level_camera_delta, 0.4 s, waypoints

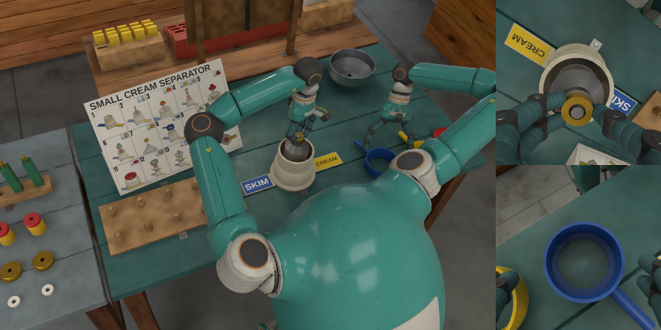R 457 1107 903, -8 86 -50, -99 0 16, 119, tips 0 -69 146, 12 67 147, -12 67 147. L 163 1000 855, 0 100 -4, -61 -3 -79, 23, tips 0 21 146, 12 -20 147, -12 -19 147. Base. Camera 1174, 1 80 60, 100 -2 0

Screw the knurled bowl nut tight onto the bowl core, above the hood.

R500500500t500500500i500500500m500500500 L500499500500468500510t500506500i500495500m500495500 B500500500
